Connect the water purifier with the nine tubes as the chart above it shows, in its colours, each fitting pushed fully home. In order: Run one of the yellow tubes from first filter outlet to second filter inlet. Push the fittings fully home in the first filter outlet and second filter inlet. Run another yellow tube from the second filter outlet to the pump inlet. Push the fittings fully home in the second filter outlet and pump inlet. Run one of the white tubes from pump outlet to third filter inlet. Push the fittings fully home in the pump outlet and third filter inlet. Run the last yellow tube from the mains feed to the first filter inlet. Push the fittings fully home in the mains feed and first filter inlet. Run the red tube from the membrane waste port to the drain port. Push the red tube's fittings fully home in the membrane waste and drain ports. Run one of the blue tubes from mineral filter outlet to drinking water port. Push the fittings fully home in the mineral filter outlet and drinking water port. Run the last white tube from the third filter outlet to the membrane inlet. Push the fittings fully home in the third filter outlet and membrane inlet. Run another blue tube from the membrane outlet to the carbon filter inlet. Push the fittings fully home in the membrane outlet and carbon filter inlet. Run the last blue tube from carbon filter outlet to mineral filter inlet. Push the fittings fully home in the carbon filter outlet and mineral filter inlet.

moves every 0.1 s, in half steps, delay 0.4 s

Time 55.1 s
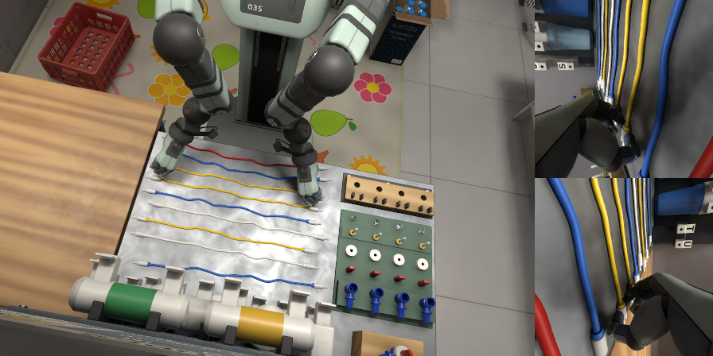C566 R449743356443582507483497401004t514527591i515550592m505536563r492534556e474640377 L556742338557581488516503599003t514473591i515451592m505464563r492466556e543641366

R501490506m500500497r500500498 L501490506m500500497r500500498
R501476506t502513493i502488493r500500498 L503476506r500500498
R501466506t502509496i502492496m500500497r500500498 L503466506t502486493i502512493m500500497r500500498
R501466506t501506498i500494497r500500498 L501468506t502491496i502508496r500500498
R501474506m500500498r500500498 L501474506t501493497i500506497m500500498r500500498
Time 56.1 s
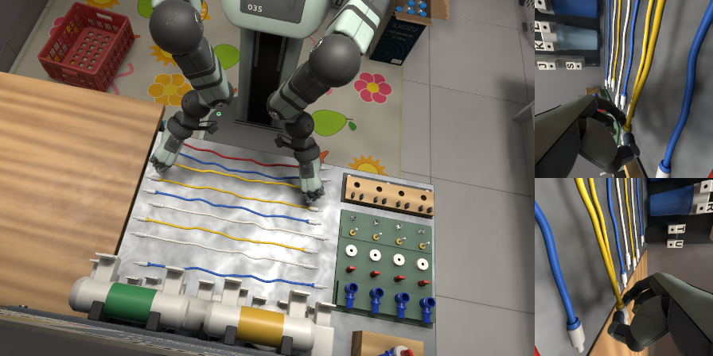C566 R449736356443582507483497401002t514528590i516548592m505537555r492534550e474632378 L556736338557582488516503599002t514472590i517452591m505463555r492466549e544634367

hold
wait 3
R501494506498494498500 L501494506498504502500
R503484508495488495500 L499484508497512507500
R506472509492480491500 L500472510496520511500
R510464509490472489500 L498464511494528515500
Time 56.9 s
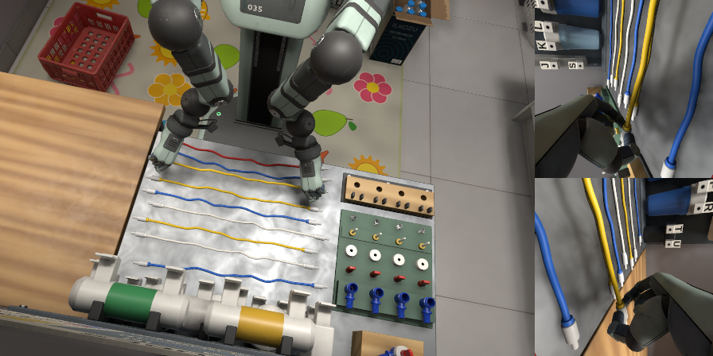C566 R449734356443582507483497402003t515527590i515548592m505538552r492536547e473631379 L557734338557582488516503599003t514472590i515451591m505462553r492464547e544633367

R515462508488468488500 L494462511493532517500
R521460507487468486500 L492462512493532517500
R525462502487468486500 L489464510493532517500
R530462499487468486500t501507497i501493496 L487464506493532517500
R530468495488472488500 L488468504492528515500t501493497i501507496
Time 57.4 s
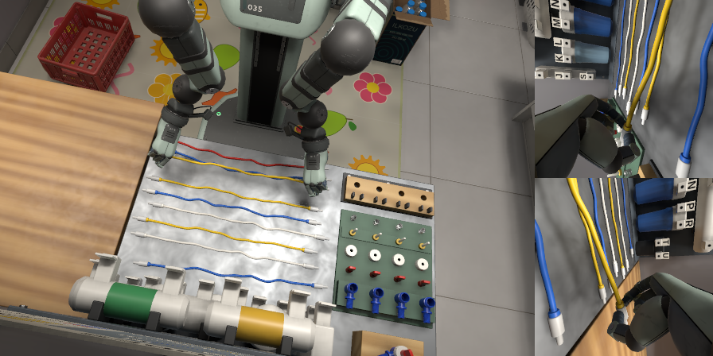C566 R451728356449586493500492400003t515527590i515548592m505538552r492536547e471625380 L556728338546585476533508594003t514472590i515451591m505462553r492464547e547626368

R525472494490478489500t501509496i502492495 L490474502494522511500t501491496i502509495e630466511
R525474494490480491500t501511495i502490494e408486542 L489474498494518511500t501489495i502511494e622486514
R529474493490476489500t502513494i503489493e407506538 L488474498496520513500t502487494i503512493e618506513
R531472491492474489500t502514493i503487492e412520533 L488472498496526515500t502486493i502513492e609522512
R535468488490470488500t502515492i503487491e427526526 L485470496494530515500i502514491
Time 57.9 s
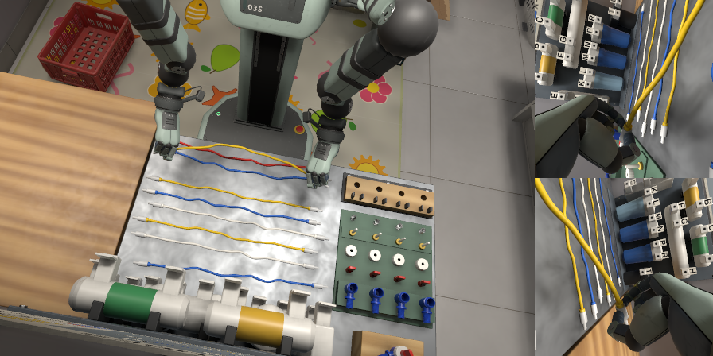C566 R456719353463589473524481405003t515527590i515548591m505538552r492536547e454612388 L553719337527589462554519582003t514472590i515452591m505462553r492464547e568613368

R540466485487466486500e446526519 L483466493491534518500
R540464483485464484500t502514492e462522514 L478464491491536520500
R544464483483464485500e481516505 L478464489491536520500
R546464482484464487500 L476464492491534520500e511502504
R548466482486466486500t502512494i503488492 L476466492491534518500
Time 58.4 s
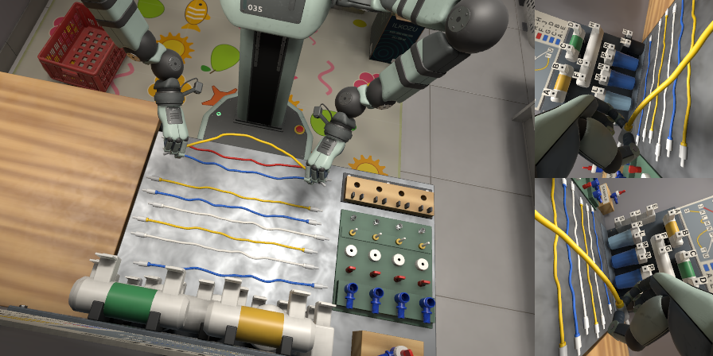C566 R464710349479588458543470415002t514528590i515548591m505538552r492536547e431611399 L549710335507588453568530567002t514472590i515452592m505462553r492464547e597613373

R549468480487466486500t501508497i501492495r500501499 L474468490491534518500t502489495i502510493
R553470479487466486500t501505498i501494497 L474468490493532517500t502494497i501506496
R555468479487466486500 L472468490493532517500t502494498
R555468479487468486500 L470468489493534517500
R559470474487468486500 L468470489493534517500
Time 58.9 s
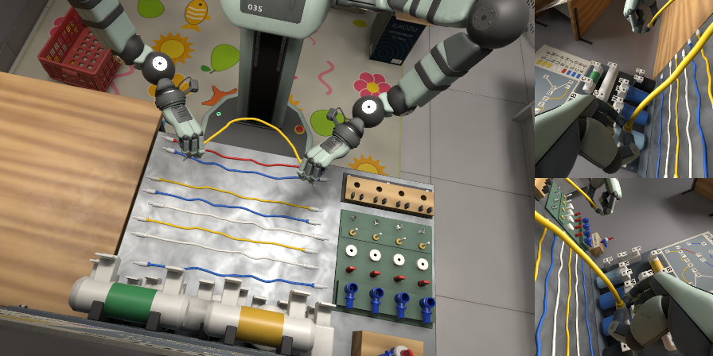C566 R477700343506583444562453437002t514528590i515548591m505538552r492536547e424614403 L541700331477583449579547540002t514472590i515452592m505462553r492464547e609615378

R562472471487466486500 L467472487491532518500
R564478469487466486500 L467478483491532518500
R567486464487468486500 L466486477493532517500
R562502457488472488500 L471500470494528515500
R548520447490478491500t501507497i501493496r500500501 L479520459494522511500i501507496
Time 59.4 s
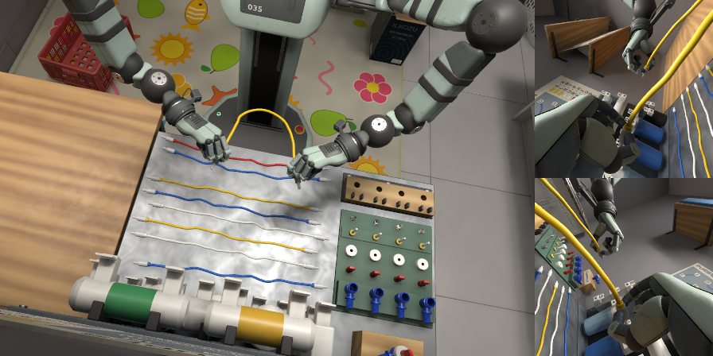C566 R492691335533574441570439463003t514528590i515548591m505538552r492537546e426616399 L532691328450574455578561512003t515472590i515452591m505462553r492464547e610617377

R532530446493486495500t502509496i502492495 L486532454495514507500t502491496i502508495
R513532455497494496500t502510495i502490494 L491532459t502489495i502510494
R501524471t502512494i502489493 L496524474500502502500t502488494i503511493
R498512490t502513493i502488492 L499512492t502487493i503512492
Rt502512494i502488493 Lt502485492i503514491
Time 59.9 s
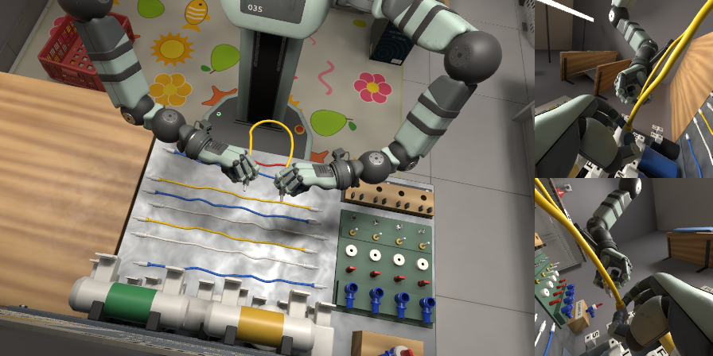C566 R508691322554564446570430487003t514528590i515548591m505538552r492537547e435627388 L524691319431564465570570489003t515473590i515452591m505462553r492464547e605629369

Rt502507498i499492496r500500499 L501498506t501489495i502510494
Rt502505499i500494497 Lt500494497i501506497
Rt502505498
hold
R499500504t501506497 L499500504
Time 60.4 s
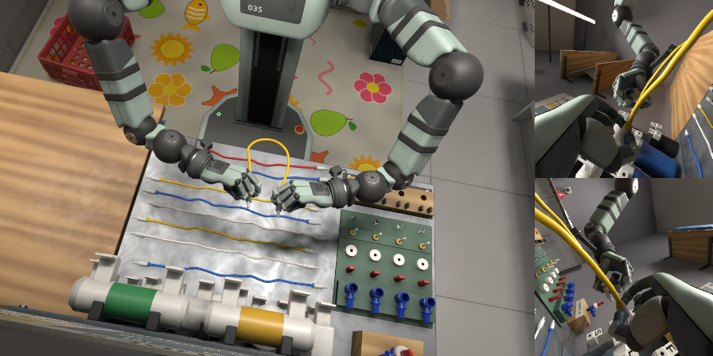C566 R509695316556563446570429488002t514528589i517548591m505538552r492537547e438635384 L524695313430563467569571488002t515472590i515452591m505462553r492464547e601638365

L499498504
hold
R501500504
hold
hold
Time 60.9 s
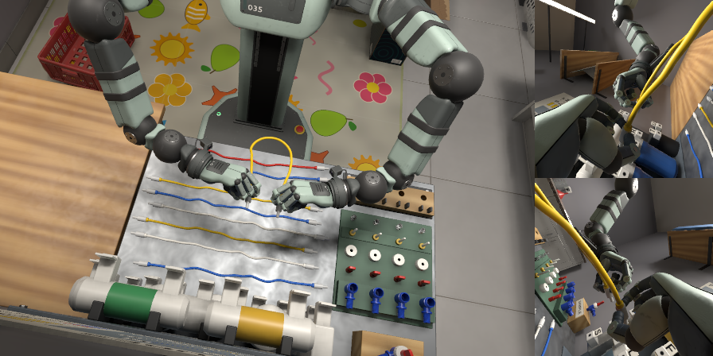C566 R508695316555564446570429488003t515527590i516548591m505538552r492537546e438635384 L524695313430563467569571488003t514473590i515452591m505462553r492464547e601638365

B506500500
B516500501
B528501501
B536501501
B541501501
B539501502
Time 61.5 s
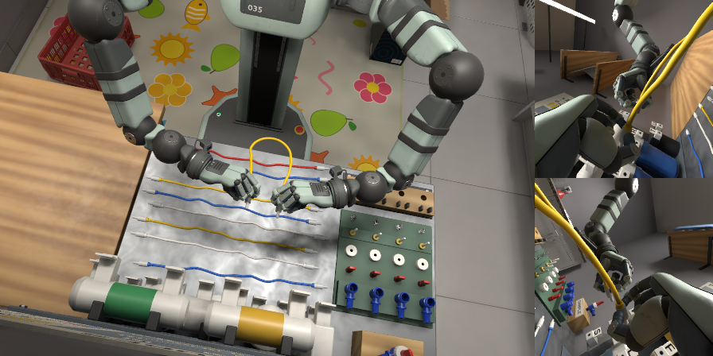C566 R508695315555563446570429488003t515527590i516548591m505538552r492537546e438635384 L524694312430563466569571488003t514473590i515452591m505462553r492464547e601637365

B533501502
B523501501
B511500500
hold
hold
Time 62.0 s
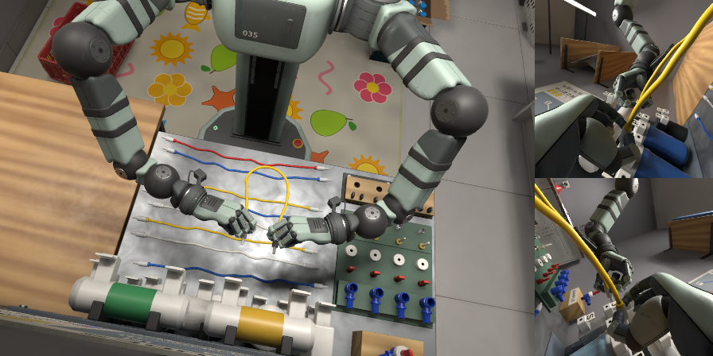C566 R506696295556564447570429488003t514527590i516548591m505538552r492537546e436635366 L522695292430563466569571489003t514473590i515452591m505462553r492464547e599637348

hold
hold
R500504500
hold
hold
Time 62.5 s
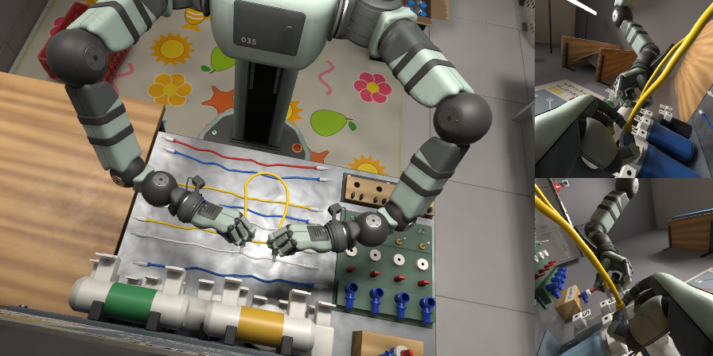C566 R506694293556563446570429489003t514527590i516548591m505538552r492537546e435634360 L521694290430563466569571489003t514473590i515452591m505462553r492464547e599637342

hold
hold
hold
R497506494 L493506497
R495512485500502500500 L488510490
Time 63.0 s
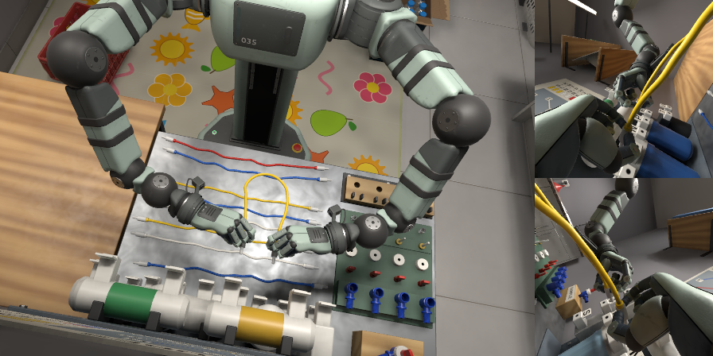C566 R506695292556564447570429489003t514527590i516548591m505538552r492537546e435635360 L521694289430563466569571489003t514473590i515452591m505462553r492464547e599637342

R494520473 L482518479
R492524465498504500500 L479520469500502500500
R492526463t501507497i501493496r500500501 L479522469t502493497i501507496
R492520465t502509496i502492495 L479516473t502491496i502508495
R496512472t502510495i502490494 L485508480t502489495i502510494
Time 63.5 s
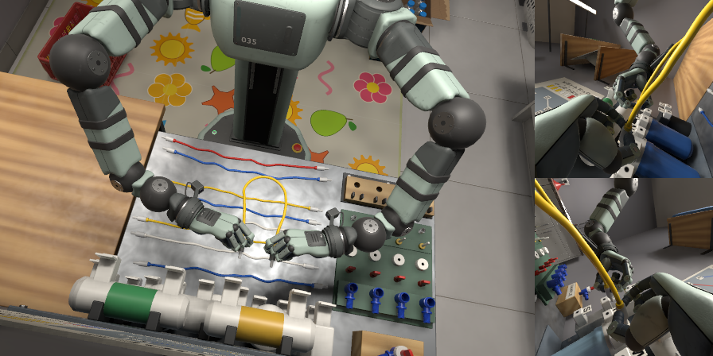C566 R505697289555564446570429488003t514527590i516548591m505538552r492537546e436637359 L520696286430563466569571489003t514473590i515452591m505462553r492464547e597639341

R497504482498502498500t502512494i502489493 L490502487498502500500t502488494i502511493
R500500490t502513494i502488492 L495498495t502489495i502510494
R499498496t501509496i501492495 L496498501t501491496i501508495
R502498502t501506498i501494497 L495496505t501493498i498507496
Lt502495498
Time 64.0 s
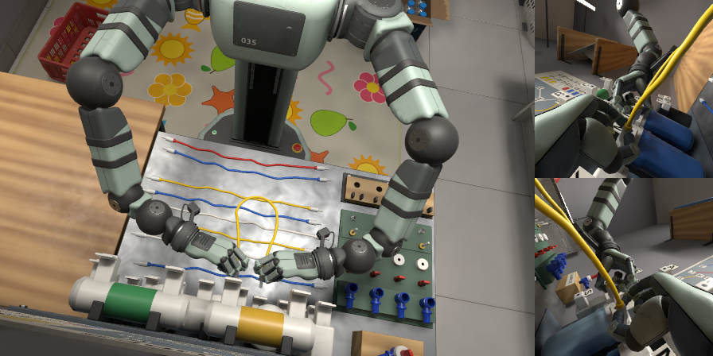C566 R503702279554564445570429487003t515528590i516548591m505538552r492537547e439647357 L516700278430563467569571489003t515472590i516452591m505462553r492464547e591649338

Li500507497
hold
Lt502493497
hold
R501498508
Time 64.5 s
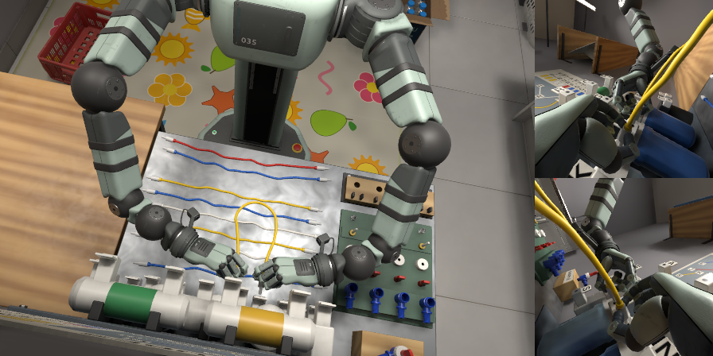C566 R503702276554563444569429487003t515527590i516548591m505538552r492537547e440649357 L515701275429563467569571488003t514473590i515452591m505462553r492464547e589653338

hold
L496494513
R501498508
R501498506 L496494513
R501498504 L496494511
R503498504 L495494509
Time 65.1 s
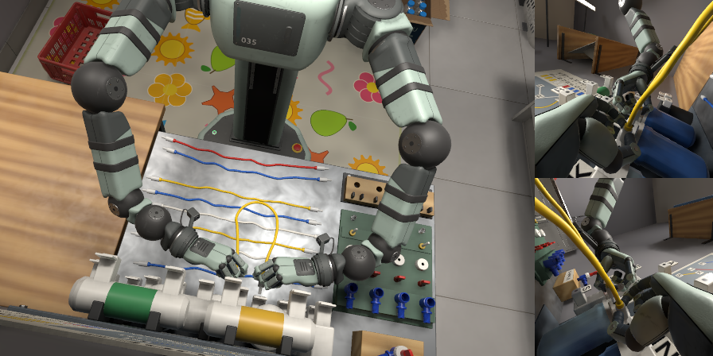C566 R503702276554563444569429487003t515527590i516548591m505538552r492537547e440650357 L516701275430563467569571488003t515473590i516452592m505462553r492464547e589653338

R503498504 L495496507
R503496504 L495496507
R503496504 L493494509
R503496506 L493494509
hold
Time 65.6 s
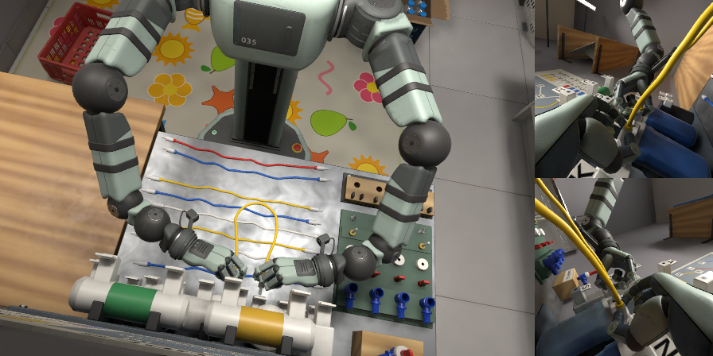C566 R502702275554563444569429487003t515527590i516548591m505538552r492537547e440650356 L516700274430563467569571488003t515473590i516452592m505462553r492464547e589653338

hold
hold
R503498508t501507497i500493496
Rt502510496i501491495
R503498506t502511495i502490494 L494496511
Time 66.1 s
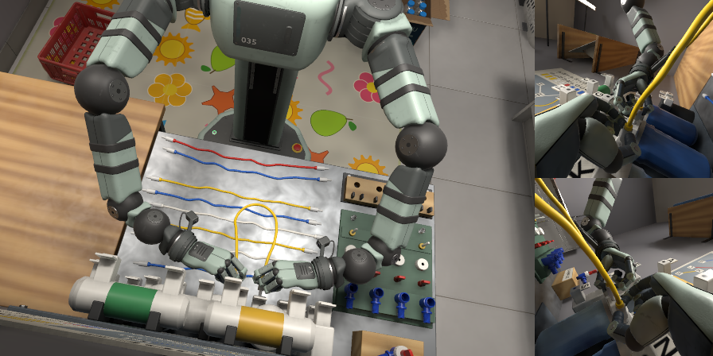C566 R502702274554563444569429487003t515527590i516548591m505538552r492537547e441651356 L515700273430563467569571488003t515473590i516452592m505462553r492464547e588654338

R502498502t502513494i503488493 L493496509
R500498500500498500500t501514493i501487491 L495494505
R500496500i500487491 L497494505498502500500t500492497i501507495
R498500498 L496494503t500490496i501509494
Rt501514493 Lt501489495i502510493
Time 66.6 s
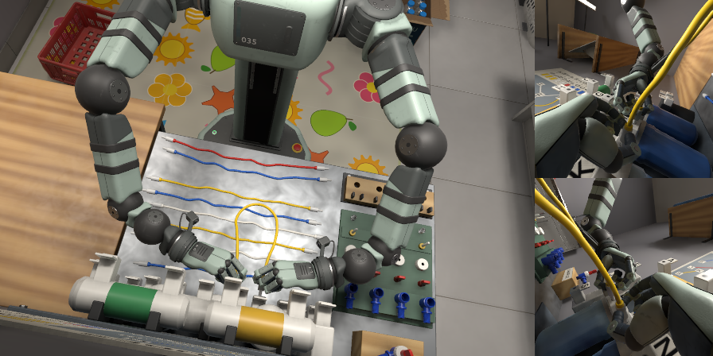C566 R502702274554563444569429487002t515528590i517548591m505538552r492537547e441652356 L515700273429563467569571488003t515473590i516452592m505462553r492464547e588655338

L493496507t501488494i503512492
R501498506 L494496511t500486493i503514491
R502498510 L494496515
R502498512 L495496517
hold
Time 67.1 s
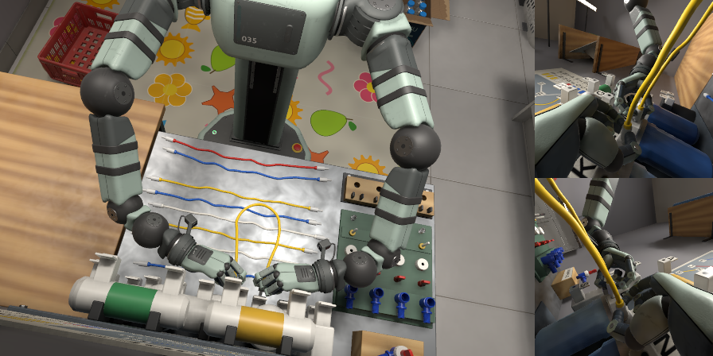C566 R502702273555563445569429487002t516528590i516548591m505538552r492537547e442654356 L516700272429563468569572488003t517472590i515452591m505462553r492464547e587658338

hold
hold
hold
hold
L492496513t501482491i504518487
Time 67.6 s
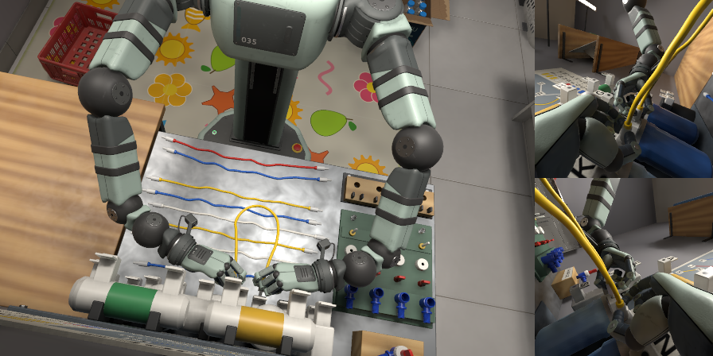C566 R502702273554563445569429487002t515528590i516548591m505538552r492537547e441653356 L516700272429563467569572488002t516472590i516452591m505462553r492464547e587657338

L492496511t501482490i504518486
L491496509t501481489i504519485
L493496505
L494494503
L495494505
L495494509
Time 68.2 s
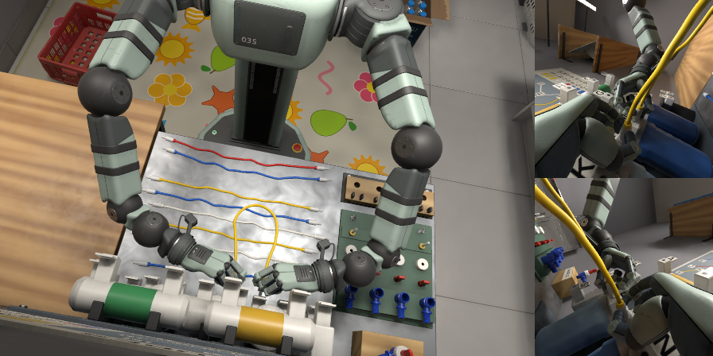C566 R502702273554563445569429487002t515528590i516548591m505538552r492537547e441653356 L515701272429563467569572488002t516471590i515452591m505462553r492464547e587657338

R504498510 L496494513
L495494517
Rt502512494i502487491 L495494521
Rt502507497i501492495r500500499
Rt502508497i501491494 Lt500483491i504519486
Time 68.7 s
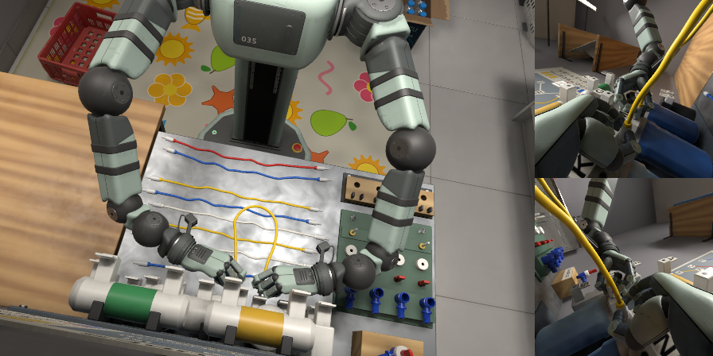C566 R502702273554563445569429487002t515528590i516548592m505538552r492537547e442653356 L515701271429563468569572488002t517471589i516451591m505462553r492464547e586660338

Rt502510496i502489493 Lt500488495i503515490m500499499r499499499
Rt502512495i502488492 Lt499493497i502511493
Rt502513494i503486491r500500501
Rt501511495i502489493 Lt500494498i502509495
Rt500503499i500496498r500499500 Lt500498499i500503498
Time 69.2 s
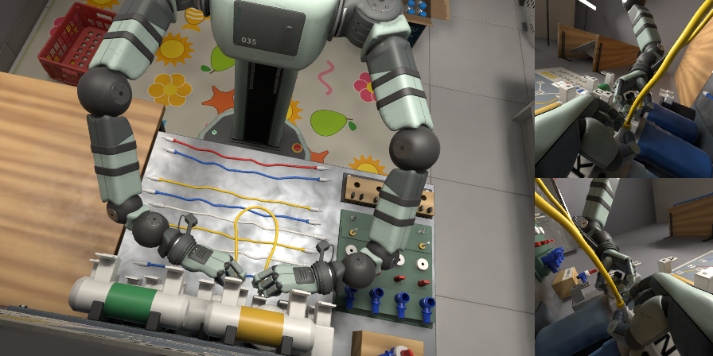C566 R502702273554563445569429487002t515528590i515548591m505538552r492537546e441653356 L515701271429563467569571488001t515471590i516452592m505462553r492464547e586658338

Rt500499500i498500500r500500499 Lt500499500i499500500
Rt500499500i497501500 Lt500500499i499499500
Rt500499500i499501500 Li500499500
Rt500499500i500501500 Lt500501500i500499500
Rt500497500i499503500 Lt500503500i500497500
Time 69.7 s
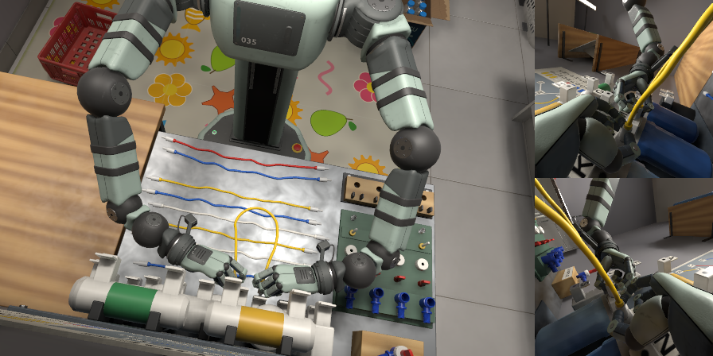C566 R502702273554563445569429487002t515528590i519548591m505538552r492537547e441653356 L515701271429563467569571488003t515472590i516452592m505462552r491463546e587658338

Rt500496500i499503500 Lt500504501i500496500
Rt500498500 Lt500503500
Ri500502500m500499504r500499504 Lt500501500m500501504r501501504
Rt500501500m500498506 L493494521t500499500m500501505
R507496521498500500500m500499507r500497506 L494494525498500498500m500502507r501503506
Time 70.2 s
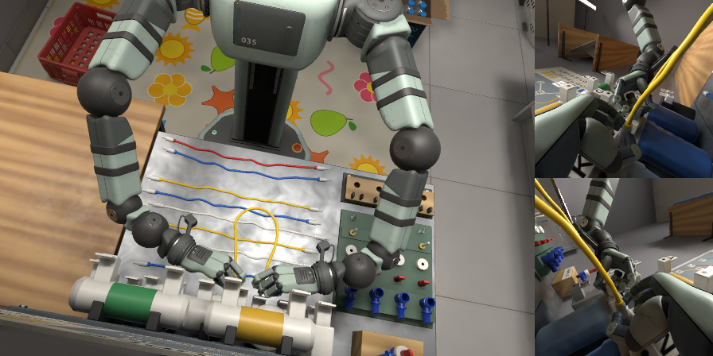C566 R502702273554563444569429487007t515525590i515552592m505538552r492537546e441653356 L515701271429563467569571488007t515475590i515448592m505462552r491463546e587658338

R509498529m500500505r500498506 L495494531496498499500i499500500m500501506r500502506
R509498533496500501500m500501504 L497494535494498499500m500500505
R507498529r500500503 L499498535m500500503r500500503
R505498521498500500500 L500498524498500500500
Rm500500501 Lr500500501
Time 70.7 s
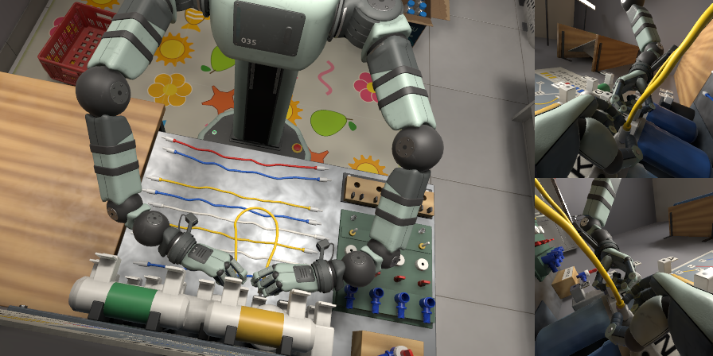C566 R502703274554563444569429487008t515524590i515554592m505536559r492534551e441652356 L515701272430563466569571488009t515476590i515446592m505463558r492466551e587656338

hold
hold
hold
hold
hold
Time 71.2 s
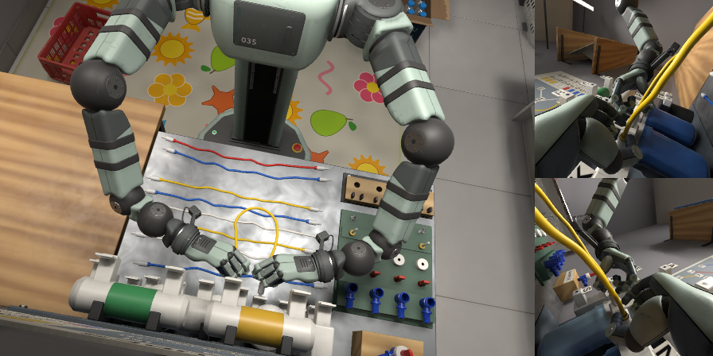C566 R503702278553562443569429488009t515524590i515554592m505536562r492534555e440649357 L516701275430562464569571488008t515476590i514446592m505464562r492466555e590651338

Rt500501501i500498500 L496496513498500498500t499499500i500502499
R501498508500502500500t499505500i500495500 L498496512498498498500t500496500i501506499
Li501505500
R502496510498500500500i501495500 Lt500496500i501505500
Rt500502500i500495500 Li501505500
R501498508i501495500 Li500505500
Rt501503500i501495500 Lt500497500i500505500
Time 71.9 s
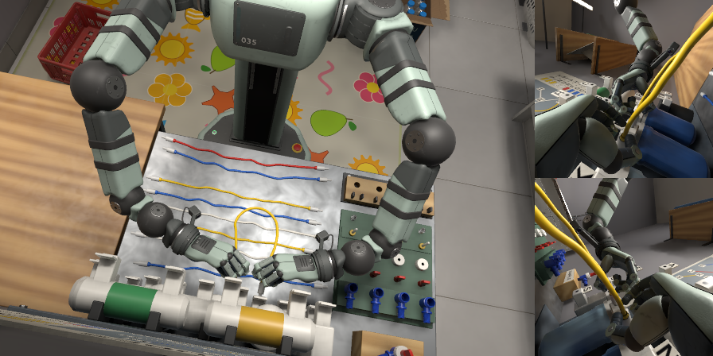C566 R503703277553562443569429487006t515526591i515552592m505536562r492534555e440648357 L516701276431562463570570488006t515475590i515448591m505464562r492466555e590650338

Rt501504500i501495499 L495496509t500496500i501505499
R502498502i500495499 L494498503i501505499
R501498496t500500499i501494498 L494498499t500497498i501503498
R501498496t500504497i501496497 Lt500492496i501508495m500500498r500500498
Rt501510495i502491494m500500498r500500498 Lt501487493i502512492m500500497
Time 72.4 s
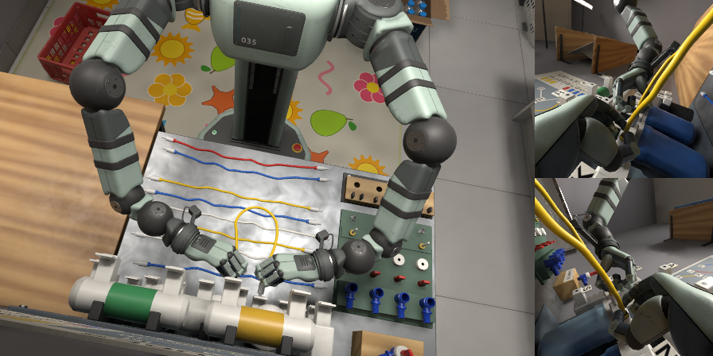C566 R503702278553562442569429487000t514529591i516546592m505536562r492534555e440648357 L516701276431562463570570488000t515471591i516455592m505464562r492466555e590650338

R500500500t501516492i502488491m500500497 Lt501485492i502514491r500500497
Rr500500497 Lm500500497
Rm500500497 L496498503r500500498
Rr500500498 Lm500500497r500500498
Rm500500497r500500498 Lr500500498
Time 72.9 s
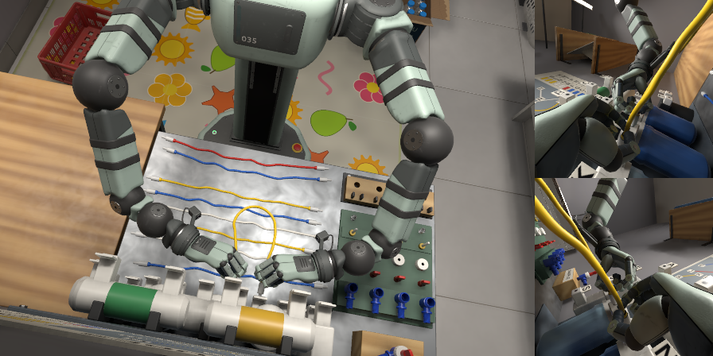C566 R503702277553562442569429487000t515529590i516543592m505536562r492534555e440649356 L516701275431562463570570488000t515471590i516456592m505464560r492466554e589651338

Rr500500498 Lm500500497r500500498
R502498498m500500497r500500498 L494498501r500500498
R501498496r500500498 L494498499m500500498r500500498
R499498492m500500498r500501498 L493498495m500499498r500499498
R498498490m500501498 L494496491
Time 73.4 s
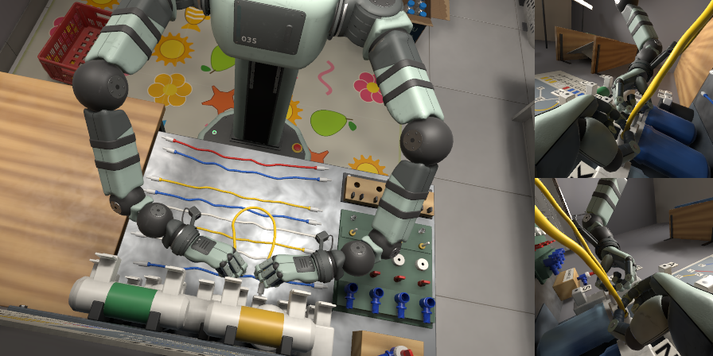C566 R503702277553562442569429487000t515529590i516543591m505537557r492534551e440650356 L516701275431562463570570488000t515470590i517456591m505464556r492466551e589651338

R498498486r500501499 L494496489498500500500i502513492m500499499
R497498484t501515493r500501499 L494498487r500499499
R497500482 L494498485
Rr500501499
R495498485 L495498493r500499500
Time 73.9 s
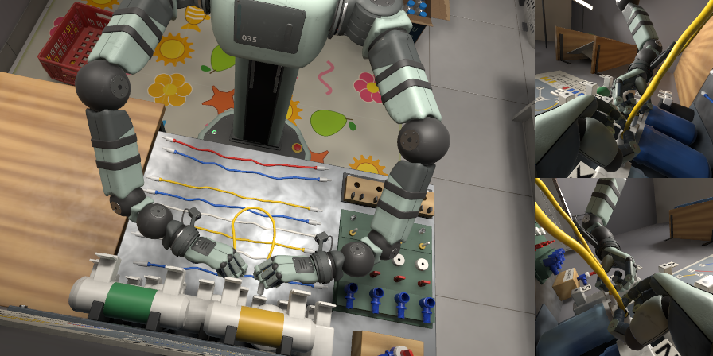C566 R503702276553562443570429488000t515529590i516543591m505537554r492535548e441651356 L515701275431562463570570488000t516470590i517456591m505463553r492465548e588653338

hold
hold
hold
R498498500 L496496503
R500498510 L500496510
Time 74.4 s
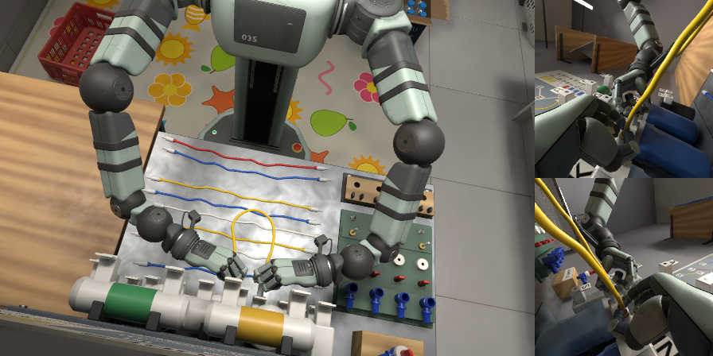C566 R503702275553562443570429488000t515530589i516543591m505538553r492536547e442653356 L515701273431562463570571487000t516470589i516456591m505462553r492464547e587655338

R501498518 L501498518
R504496524 L502496524
R504496524 L500496524
Rt501513493i502488492
Rt502515492i503486491 Lt501487493i503512492
Lt501486492i503514491
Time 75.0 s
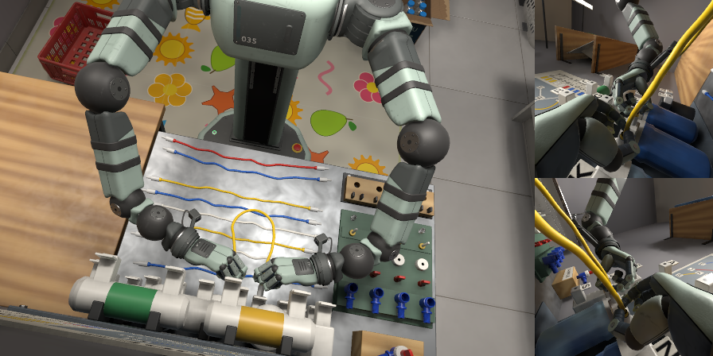C566 R503703276553562442569429487000t515530590i516544591m505538553r492536547e441650356 L515701274431562463570571488000t515470590i516456591m505462553r492464547e588652338

Ri503487491 Li503513491
Rt501510495i502492494m500500502r500499502 Lt501490495i502508494m500500502r500501502
Rt500501498i500503498m500498504r500499504 Lt500499498i500497498m500500504r500501504
Rt500494500i499510499m500499508r500497506 Lt499506500i499490499m500502507r500503506
Rt501493500i499511499r500498506 Lt500507501i499489500m500501507r500502506
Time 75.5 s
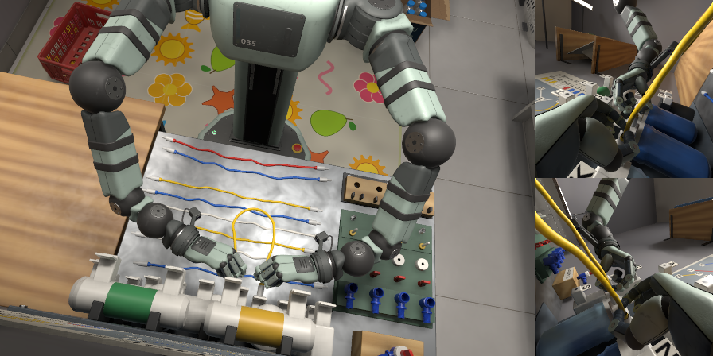C566 R503702277553562442569429487000t515530591i516544592m505538553r492536547e440648356 L516701275431562463570571488000t515470591i516456592m505462553r492464547e590650338

Rt501493500r500499505 Lt500507501
Rt500497500m500500502 Lt500503500i499497500m500499503
Lr500500501
R501500506 L497498509
R497492517500500500500i500499500 L505490515500500498500
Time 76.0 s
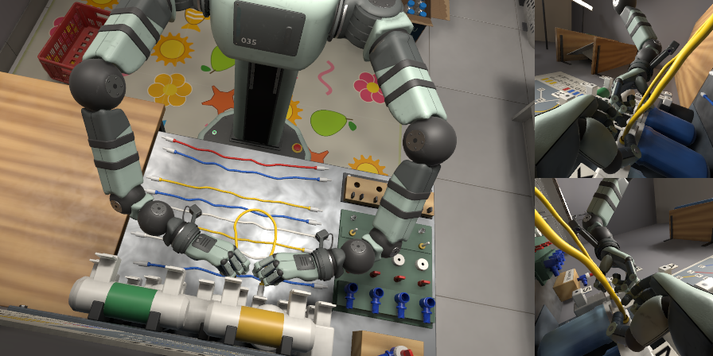C566 R503702278553562442569429487006t515526590i515552591m506536560r492533553e440647357 L516701276431562463570571488006t514474590i515447591m505464559r492466553e590650338

R488482528500502500500 L516482522500496498500
R479470544503510504500 L523472533503488493500e506464501
R475468557507518507500 L529468544504480489500e509436507
R474468563510526511500 L526468548506474487500
R474476565512530512500 L522478549508470485500
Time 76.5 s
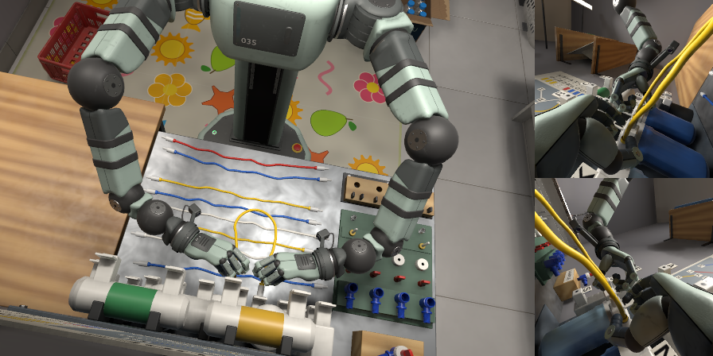C566 R503702278553562442569429487011t515523590i515556591m506536562r492533556e439647357 L516701276431562463570570488011t514477590i514444591m505463562r492467555e590649338

R474484563514532514500 L518484548509468482500
R471492559514532514500 L516490548509468482500
R464500552514532514500 L517498546507468483500
R457508547512532512500e497474517 L521506543507470483500
R452518540512532512500e498480512 L524514539507468483500
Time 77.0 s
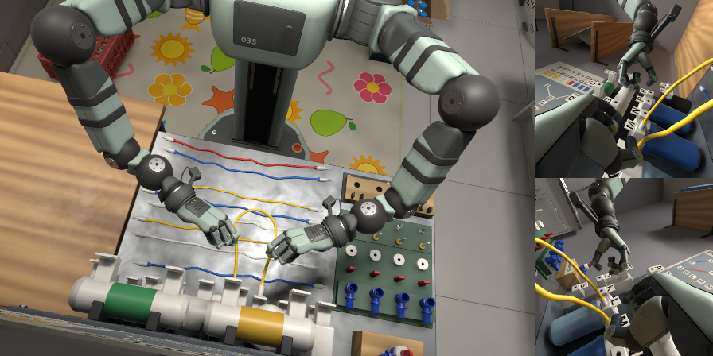C566 R496695291538569439570435470010t515523590i515555591m506536562r492533556e432626364 L523694285445569454576564505011t514477590i514444591m505463562r492467555e596626344

R449524535514532514500e507482507 L527522532510468484500
R448526531514532514500 L528530524510468484500
R450528528514532514500 L529534518507468483500
R449532524514532514500 L530536513507468483500
R447532523514534514500 L530536511508470485500
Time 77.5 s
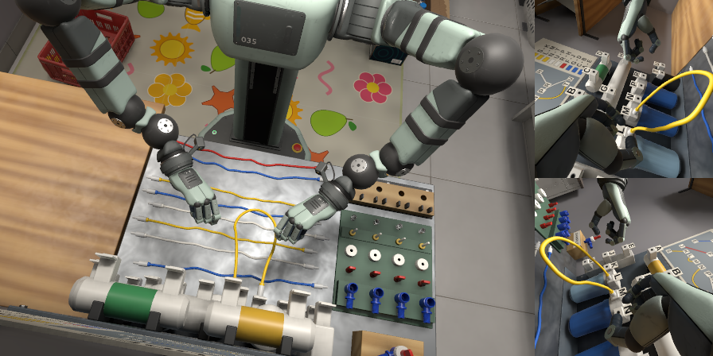C566 R484696304509581441562450440010t515523590i515555591m506536562r492533556e429613372 L530694296474580447579550536011t514477590i514444591m506463562r492467555e596612351

R447532521512532512500 L528538510508470485500
R447534521512532512500 L528540510507468483500
R448536518514534514500 L526540510507468483500
R448536518514534514500 L526542508507468483500
R450536518514534514500 L525542506510468484500
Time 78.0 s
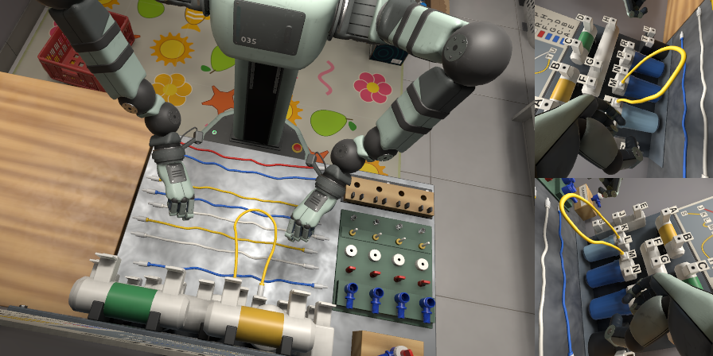C566 R469703311483587454546465418010t515523590i515555591m506536562r492533556e434606374 L538703299500587450571535561011t514477590i514444591m505463562r492467555e588607351

R453540520514534514500 L521542507510468484500
R455544519514534514500e538550457 L518544509507466483500
R459546521514536514500e532556458 L516546510507466483500
R463552520514536514500 L514548510509466482500
R471556519514534514500 L512550510509466482500
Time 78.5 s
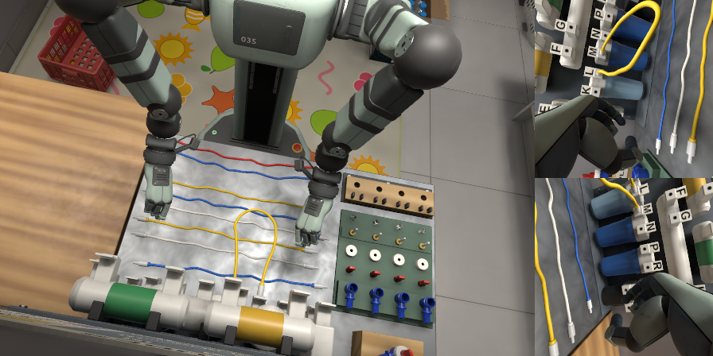C566 R455712315462588472523480405010t515523590i515555591m506536562r492533556e446606369 L545714300526588460555521581011t514477590i514444591m506463562r492467555e569607348

R482564517512532512500 L508554511507466483500
R490566516510528511500 L504556512506470485500
R498558514508518509500 L502550512504478489500
R500544512505510505500 L502542512503484493500
R502524510 L502522510
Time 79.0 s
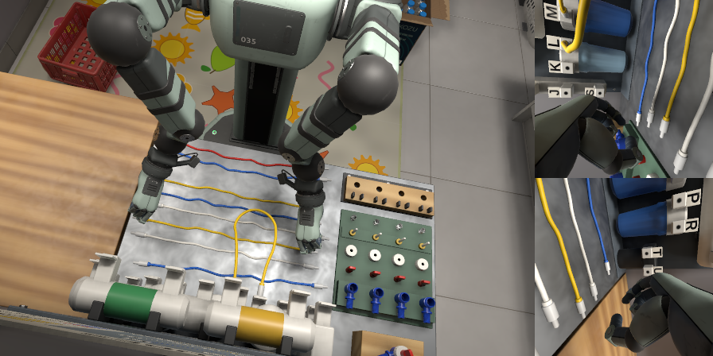C566 R444725320447585497495493400010t515523590i515555591m506536562r492533556e456618359 L550726302548585478530507595011t514477590i514444591m506463562r492467555e551620344

L501508508
hold
hold
hold
hold
